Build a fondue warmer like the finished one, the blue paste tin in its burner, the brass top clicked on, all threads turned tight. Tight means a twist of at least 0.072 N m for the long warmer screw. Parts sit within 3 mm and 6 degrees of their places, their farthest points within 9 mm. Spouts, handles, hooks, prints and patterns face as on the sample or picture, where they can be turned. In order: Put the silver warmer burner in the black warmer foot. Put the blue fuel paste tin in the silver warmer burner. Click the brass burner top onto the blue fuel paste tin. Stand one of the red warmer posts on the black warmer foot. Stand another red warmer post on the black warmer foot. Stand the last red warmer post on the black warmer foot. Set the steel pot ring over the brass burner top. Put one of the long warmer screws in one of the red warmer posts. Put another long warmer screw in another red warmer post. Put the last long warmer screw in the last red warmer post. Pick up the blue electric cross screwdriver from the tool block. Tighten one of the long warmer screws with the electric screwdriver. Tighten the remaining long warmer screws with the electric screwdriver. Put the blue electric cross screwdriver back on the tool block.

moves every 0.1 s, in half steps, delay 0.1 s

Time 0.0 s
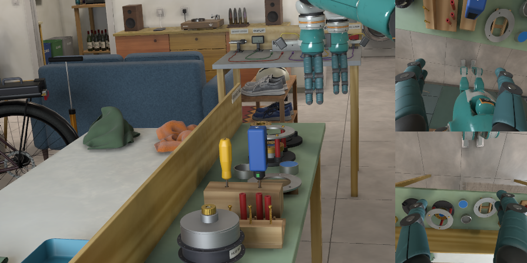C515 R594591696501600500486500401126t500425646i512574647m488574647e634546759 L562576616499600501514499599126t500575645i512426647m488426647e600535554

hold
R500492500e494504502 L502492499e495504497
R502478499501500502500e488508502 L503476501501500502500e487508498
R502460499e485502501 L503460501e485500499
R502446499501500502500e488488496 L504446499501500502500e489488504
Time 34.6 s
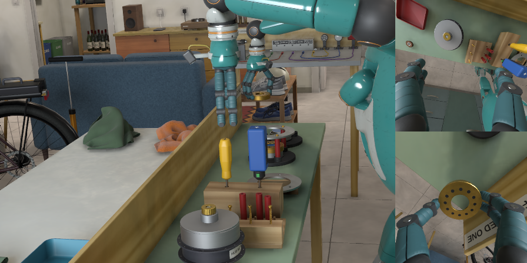C515 R548623832500600499415499447071t500453646i512541646m488541646e614551799 L511573569500600500507500600126t500575645i512426647m488426647e578531543

hold
hold
hold
B500503500
B502508500
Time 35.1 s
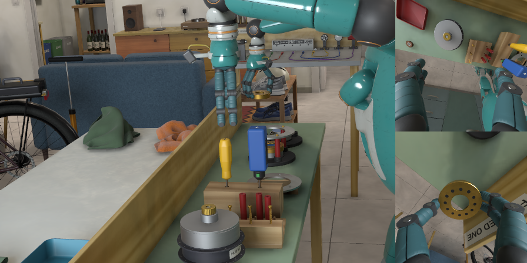C515 R548623832500600499415499447071t500453645i512541646m488541646e614551799 L511573569500600500507500600126t500575645i512426647m488426647e578531542

B503514500
B504519500
B505524500
B506528500
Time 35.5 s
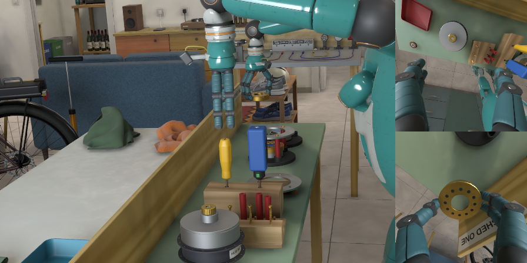C515 R545623824500600499415499447071t500453646i512541646m488541646e612551791 L508573562500600500507500600126t500575645i512426647m488426647e576531535

B507531500
B508533500
B508535500
B508535500
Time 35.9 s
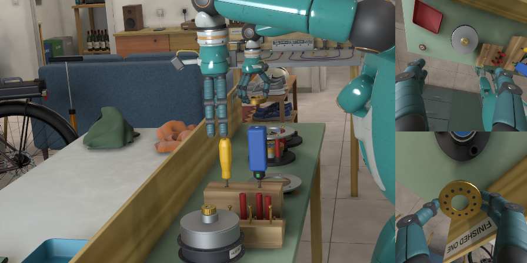C515 R541623810500600499415500447071t500453645i512541646m488541646e607551777 L504573547500600500507500600126t500575645i512426647m488426647e572531521

B507535501
B507534501
B507531500
B506527500
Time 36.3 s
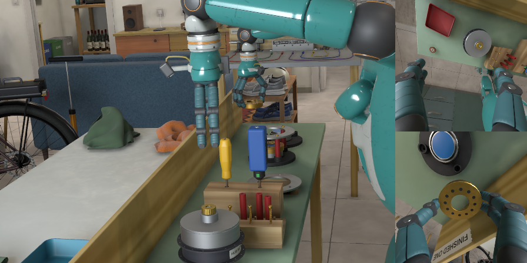C515 R537623795500600499415500447071t500453645i512541646m488541646e603551762 L500573532500600500507500600126t500575645i512426647m488426647e567531506

B505524500
B504519500
B503514500
B502508500
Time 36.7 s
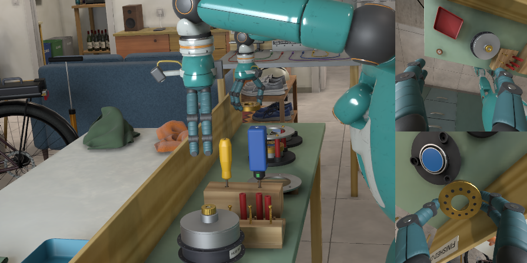C515 R534623786500600499415500447071t500453645i512541646m488541646e600551754 L497573523500600500507500600126t500575645i512426647m488426647e565531497

hold
hold
hold
hold
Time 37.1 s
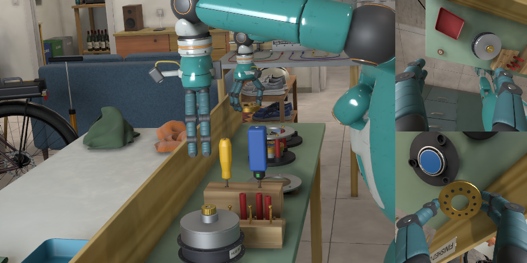C515 R534623786500600499415499447071t500453645i512541646m488541646e600551753 L497573524500600500507500600126t500575645i512426647m488426647e565531497

hold
hold
hold
R503500501
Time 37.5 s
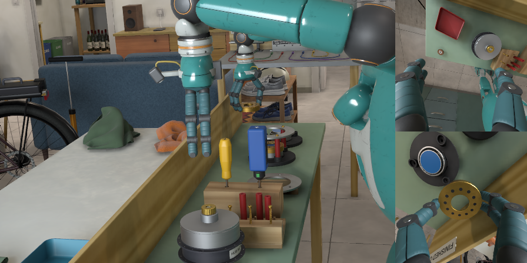C515 R534623786500600499415500447071t500453645i512541646m488541646e600551753 L497573523500600500507500600126t500575645i512426647m488426647e565531497

R517500497500498500500
R537502491
R562518487500496500500
R584536483500492500500
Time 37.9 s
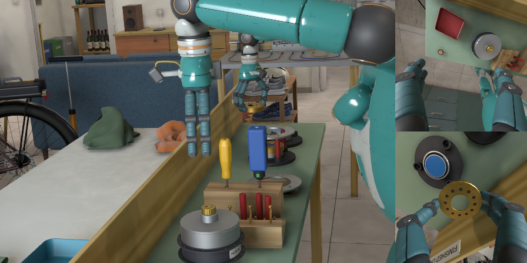C515 R542625784500600499416500445071t500453645i512541646m488541646e608547754 L497573523500600500507500600126t500575645i512426647m488426647e565531497

R590546481500492500500
R584548483498494501500
R560544486497496499500
R535536492499496498500
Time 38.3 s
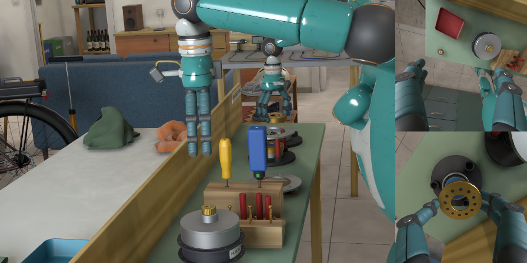C515 R559635781500600499419499442071t500453645i512541646m488541646e619540754 L497573523500600500507500600126t500575645i512426647m488426647e565531497

R512520497500498500500
hold
hold
hold
hold
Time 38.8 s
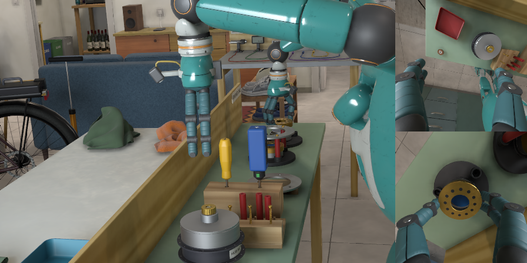C515 R561638780500600499419499441071t500453645i512541646m488541646e620540754 L497573523500600500507500600126t500575645i512426647m488426647e565531497

R497510499
R497522499500502500500
R498528501
R498524501500502500500
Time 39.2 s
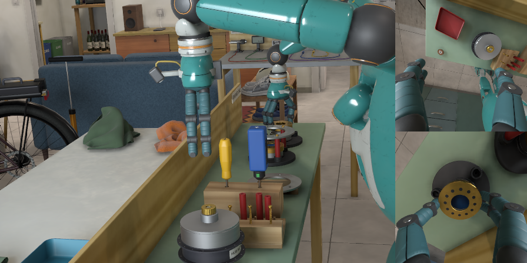C515 R560642780500600499419499442071t500453645i512541646m488541646e618543754 L497573523500600500507500600126t500575645i512426647m488426647e565531497

R498518501
R500514500
R501512497
R500510500
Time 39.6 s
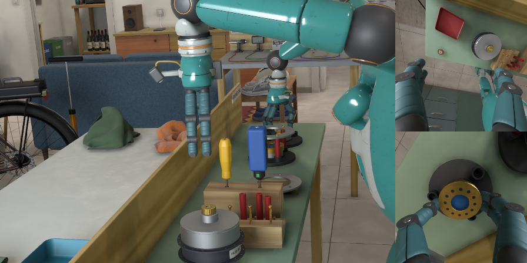C515 R560645780500600499418499442071t500453645i512540646m488541646e617544755 L497573523500600500507500600126t500575645i512426647m488426647e565531497

R500516500
R500520500
R500524500
R502528499
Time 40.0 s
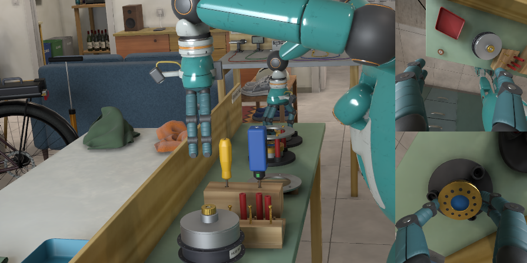C515 R560645780499600500418499442070t500453645i512540646m488540646e617545755 L497573523500600500507500600126t500575645i512426647m488426647e565531497

R502528499
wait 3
R502530499
R502534499
hold
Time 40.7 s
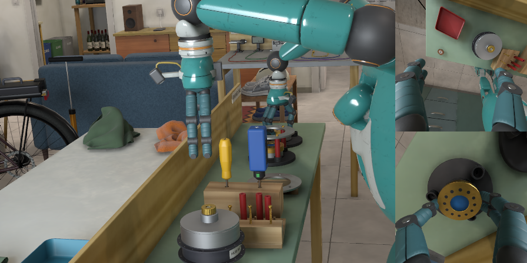C515 R560645780499600500418499443070t500452645i512540646m488540646e617545755 L497574522500600500507500600126t500575645i512426647m488426647e565531497

Ri500472495m500472495
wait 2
R502522499
R502512499
R502504499
R502496499
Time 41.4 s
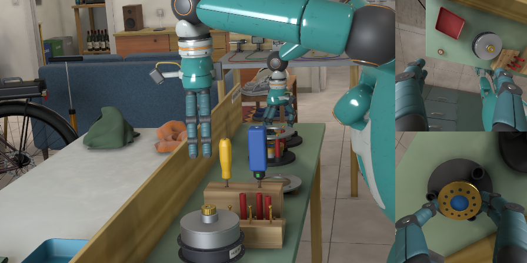C515 R560645780500600499418499442071t500452645i512540646m488540646e617545755 L497573523500600500507500600126t500575645i512426647m488426647e565531497

R502496499
hold
hold
hold
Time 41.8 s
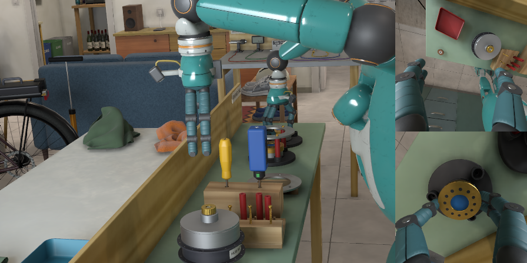C515 R560645780500600499418499442071t500452645i512540646m488540646e617544755 L497573523500600500507500600126t500575645i512426647m488426647e565531497

R500500500t500528496i500478496m500478496
R500502500t500510500i500492500m500492500
Rt500499500i500501500m500501500
R502502499t500498500i500502500m500502500
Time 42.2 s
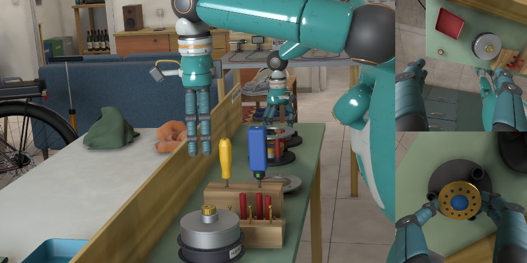C515 R560645780500600499418499442072t500452645i512541647m488541647e617544755 L497573523500600500507500600126t500575645i512426647m488426647e565531497

Rt500497500i500503500m500503500
Rt500497500i500504500m500504500
Rt500490500i500513500m500513500
Rt500493500
Rt500497501i500509500m500508500
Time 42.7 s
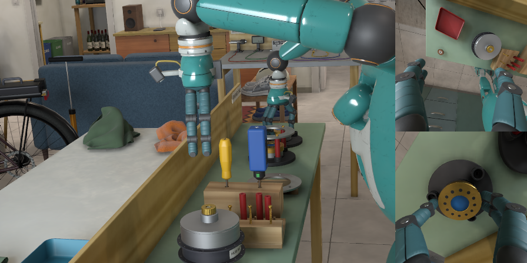C515 R560645780500600499418499442088t500444645i512549647m488550647e617544755 L497573523500600500507500600126t500575645i512426647m488426647e565531497

hold
Ri500501500
R500498500t500510500i500496500m500496500
R500482500t500514500i500489500m500489500
R499462498t500511500i500489500m500489500
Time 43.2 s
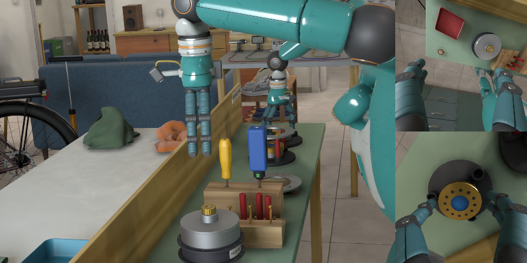C515 R560644780500600499418499442088t500448646i512553647m488553647e618544754 L497573523500600500507500600126t500575645i512426647m488426647e565531497

R497442481t500500499i500489500m500489500
R495428463500498500500t500491500i500488500m500488500
R491418449i500488500m500488500
R490414440500498500500t500494500i500488500m500488500
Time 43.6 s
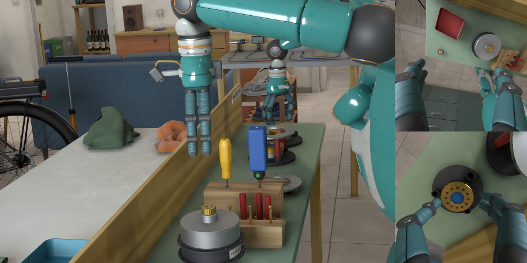C515 R559631775500600499419499441073t500449646i512539647m488539647e623535752 L497573523500600500507500600126t500575645i512426647m488426647e565531497

R490416435i500488500m500488500
R489418434497498499500t500505500i500496500m500496500
R487420430498496501500t500516500i500495499m500495499
R487422428t500507500i500496500m500496500e517490494
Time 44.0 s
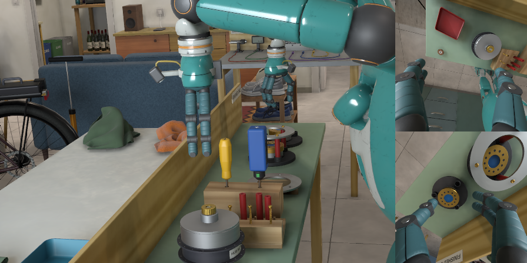C515 R557612760499600499420499440063t500448646i512528647m488528647e628528749 L497573523500600500507500600126t500575645i512426647m488426647e565531497

R488424425497498499500t500511500i500495500m500495500
R487426423497498499500t500512500i500496500m500496500
R485428420498498501500i500497500
R484432418498496501500t500512500
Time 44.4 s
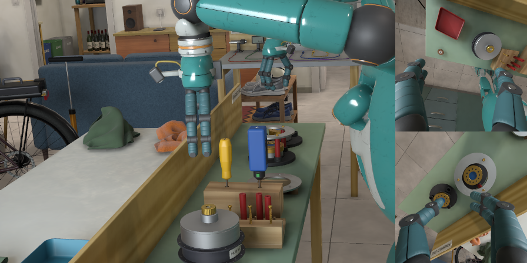C515 R554595743499600499421498439044t500463646i512524647m488523647e629528749 L497573523500600500507500600126t500575645i512426647m488426647e565531497

R485436417t500508499i500498499m500498499
R483438414498496501500t500515496i500488497m500488497
R482442412t500503500i500500501m500500501
R483444409t500506499i500497500m500497500
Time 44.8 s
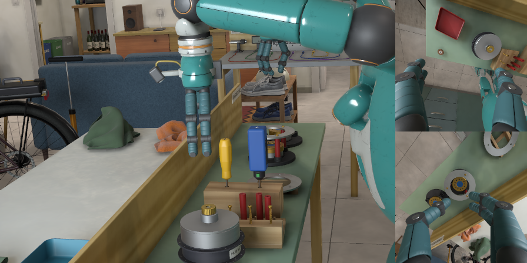C515 R551580724498600498423497436024t500476644i512518645m488518645e620532751 L497573523500600500507500600126t500575645i512426647m488426647e565531497

R483448406497496499500t500499501i500506501m500506501
R482450405t500500501e402522495
R481454403498496501500
R482458400e400500473
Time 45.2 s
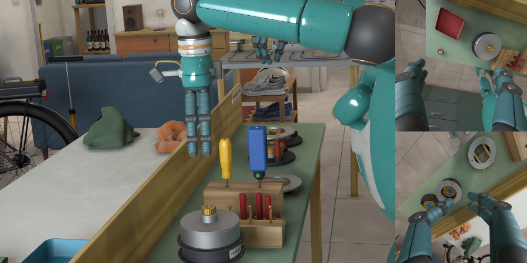C515 R547568704498600498425497434028t500477645i512522646m488522646e599537750 L497573523500600500507500600126t500575645i512426647m488426647e565531497

R482466400498496501500e410482462
R481468399498496501500e422460452
R481472396498496501500e428456446
R483480402498496501500e434462445
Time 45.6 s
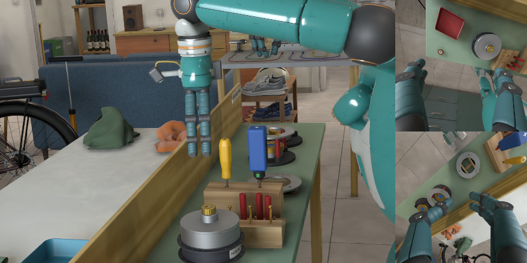C515 R543560681497600498427496432030t500476646i512523646m488523646e581530740 L497573523500600500507500600126t500575645i512426647m488426647e565531497

R489490441e463480467
R495496482e489494490
R500500500e504498502
Re504500502
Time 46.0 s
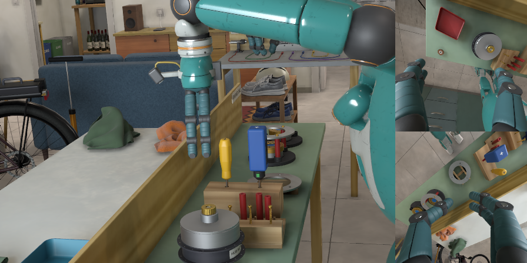C515 R542558671497600497428496431030t500476646i512523646m488523646e576527735 L497573523500600500507500600126t500575645i512426647m488426647e565531497

hold
hold
hold
hold
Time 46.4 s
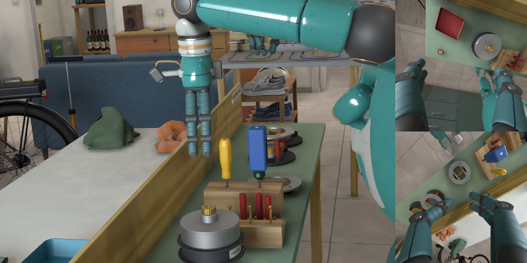C515 R542559671497600497428496431030t500476646i512523646m488523646e576527735 L497573523500600500507500600126t500575645i512426647m488426647e565531497

R493496455498498501500
R484496408
R480502390500496500500
R478510391498496501500
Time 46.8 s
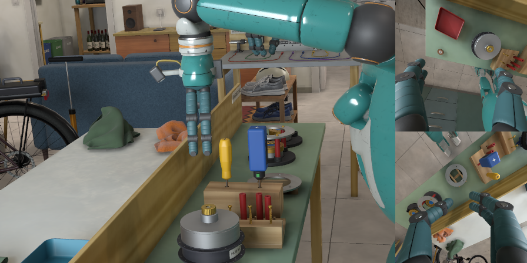C515 R540558658497600496429495430030t500476646i512523646m488523646e565525724 L497573523500600500507500600126t500575645i512426647m488426647e565531497

R481522396498496501500
R484532399498496501500e451498422
R483544402498496501500e456504426
R483552409498496501500
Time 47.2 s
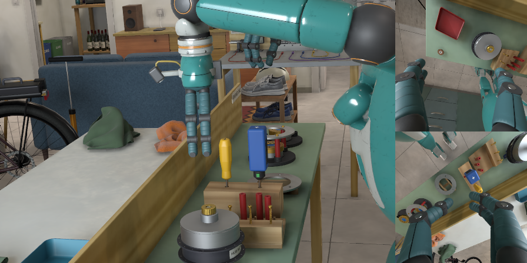C515 R536564635497600496431495428030t500476646i512523646m488523646e553525706 L497573523500600500507500600126t500575645i512426647m488426647e565531497

R485566417498496501500
R486574426
R488584436497498502500
R490592443
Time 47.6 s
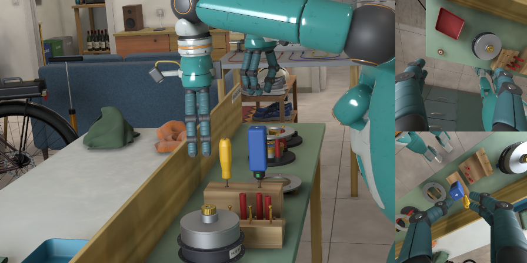C515 R533579617497600495433494426030t500476646i512523646m488523646e545532693 L497573523500600500507500600126t500575645i512426647m488426647e565531497

R492598453498498501500
R493602462e484548467
R493604471e486548474
R496604479499498503500
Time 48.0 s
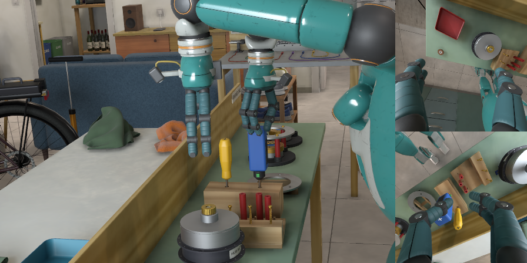C515 R531601607496600495433494426030t500476646i512523646m488523646e541543685 L497573523500600500507500600126t500575645i512426647m488426647e565531497

R499604487
R498596489
R500578496
R499556498
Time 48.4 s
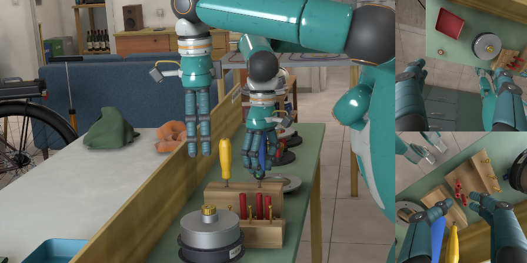C515 R531623604495600495434493425030t500476646i512523646m488523646e539556682 L497573523500600500507500600126t500575645i512426647m488426647e565531497

R500526500
R501508502
R500500500
hold
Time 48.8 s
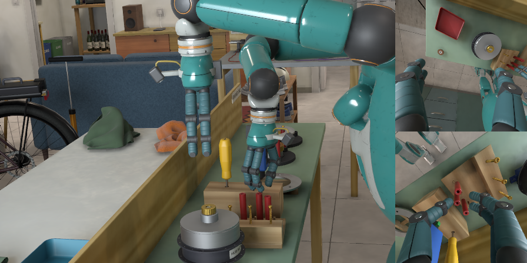C515 R531628604495600494434493425030t500476646i512523646m488523646e539558682 L497573523500600500507500600126t500575645i512426647m488426647e565531497

R500500500
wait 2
R504512500501500497500
R507524500
R507530500
R504528500
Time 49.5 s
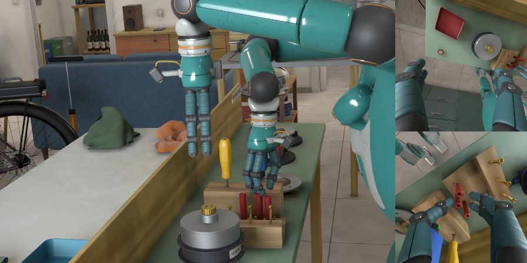C515 R531631604496600495434494425030t500476646i512523646m488523646e539561682 L497573523500600500507500600126t500575645i512426647m488426647e565531497

R503526501
R500522500
hold
hold
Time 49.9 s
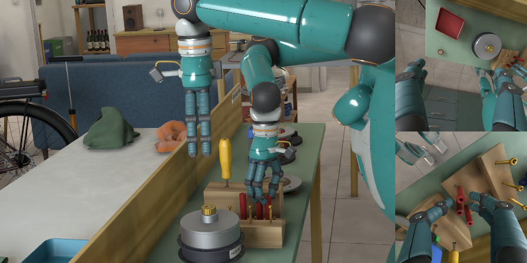C515 R532637604496600495434494425030t500476646i512523646m488523646e539563681 L497573523500600500507500600126t500575645i512426647m488426647e565531497

R500500500t500504500i500496500m500497500
Rt500505500m500496500
Rt500505500i500496500m500496500
Rt500505500i500496500m500496500
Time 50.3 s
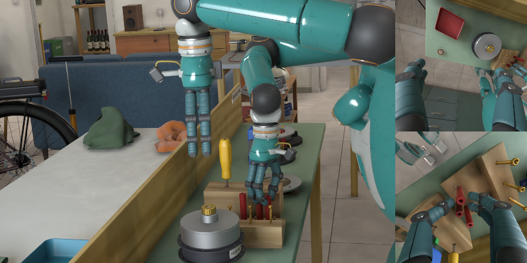C515 R532637604496600495434493425022t500480646i512519646m488520646e539563681 L497573523500600500507500600126t500575645i512426647m488426647e565531497

Rt500505500i500496500m500496500
Rt500505500i500496500m500496500
Rt500505500i500496500m500496500
Rt500504500i500496500m500496500
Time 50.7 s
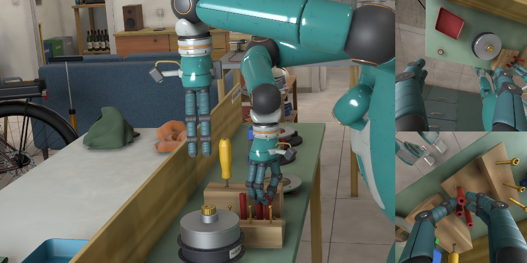C515 R532637604496600495434493425012t500486646i512515646m488515646e539563681 L497573523500600500507500600126t500575645i512426647m488426647e565531497

Ri500495500m500496500
Rt500500499i500501500m500496500
Rt500505498i500497499m500499499
Rt500509496i500494497m500497498
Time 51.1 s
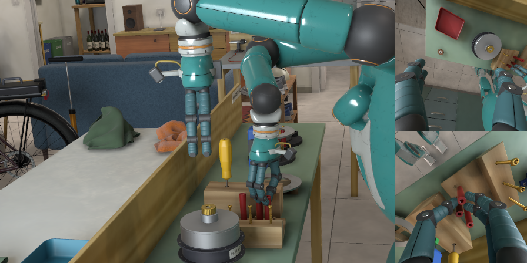C515 R532637604496600495434493425009t500487645i512515647m488511646e539563681 L497573523500600500507500600126t500575645i512426647m488426647e565531497

Rt500512495i500491496m500495497
Rt500510496i500490496
Rt500508497i500489496
hold
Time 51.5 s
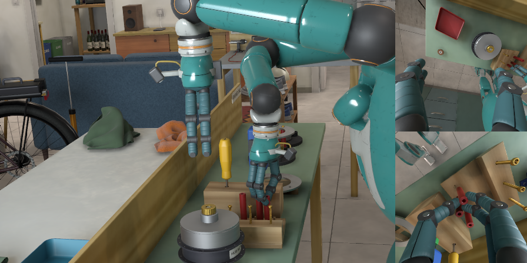C515 R532637604496600495434493425004t500491644i512516647m488507643e539563681 L497573523500600500507500600126t500575645i512426647m488426647e565531497

Ri500488496m500499500
R500498500e501490497
R500486500
R500466500
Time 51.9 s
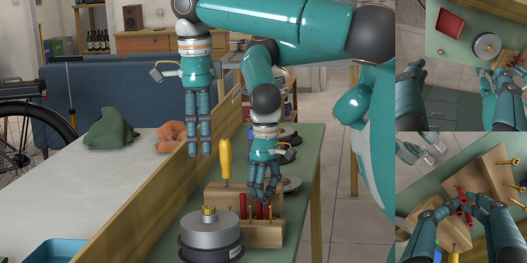C515 R532635604496600495434493425004t500490645i512516647m488506643e539561681 L497573523500600500507500600126t500575645i512426647m488426647e565531497

R501442502
R502420503
R505404508
R511398514502502499500
